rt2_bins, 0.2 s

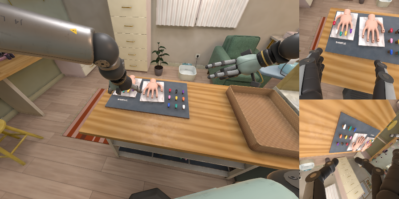R 515 -425 1109, 50 44 -75, -17 90 41, 41, tips 0 -37 145, 23 102 129, 0 22 147, -23 102 129. L 588 18 1041, 55 -7 -84, -25 -96 -9, 126, tips 0 76 145, 23 -74 147, 0 -74 147, -23 -74 147. Camera 131 -18 1415, 69 -13 -71, -19 -98 0

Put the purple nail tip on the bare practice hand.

0 141 130 118 126 135 122 201 128 134 128 128 128 128 128 126 128 128 128 128 138 127 121 129 115 123 0 128 128 128 128 128 128 128 128 128 128 128 128
